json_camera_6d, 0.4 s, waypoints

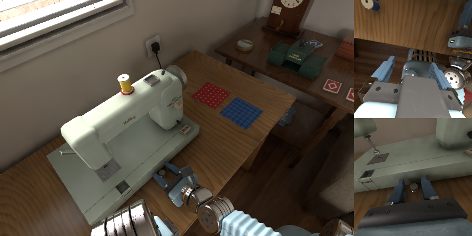R -48 177 645, -66 -28 70, 70 -58 43, 42. L -47 291 414, 6 63 77, 70 -57 42, 94. Camera 632, -6 -63 -77
{"right": {"position": [-0.048, 0.177, 0.645], "rotation": [-0.282, -0.765, -0.579, 0.697, -0.578, 0.425], "gripper": 0.042}, "left": {"position": [-0.047, 0.291, 0.414], "rotation": [-0.709, -0.518, 0.478, 0.703, -0.575, 0.420], "gripper": 0.094}}

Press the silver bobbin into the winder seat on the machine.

{"right": {"position": [-0.049, 0.179, 0.645], "rotation": [-0.282, -0.766, -0.578, 0.696, -0.578, 0.426], "gripper": 0.016}, "left": {"position": [-0.047, 0.291, 0.414], "rotation": [-0.709, -0.519, 0.477, 0.703, -0.574, 0.420], "gripper": 0.094}}
